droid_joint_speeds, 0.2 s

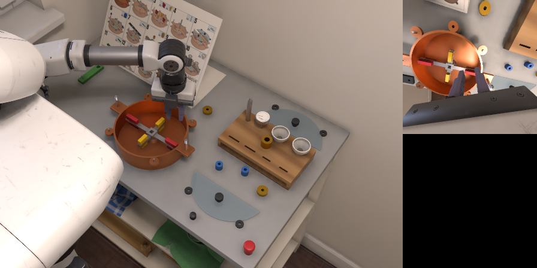R joints -69 92 88 124 87 91 98, 638 52 949, 0 0 -100, 46 -89 0, 24. Torso joints 672. Base. Camera 10 -496 1949, 49 36 -80, 59 -80 1

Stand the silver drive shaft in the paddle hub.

[0.64, 0.11, -0.07, -0.58, -0.14, 0.06, -1.11, 0.74, 0.008, 0.000, 0.000, 0.00]
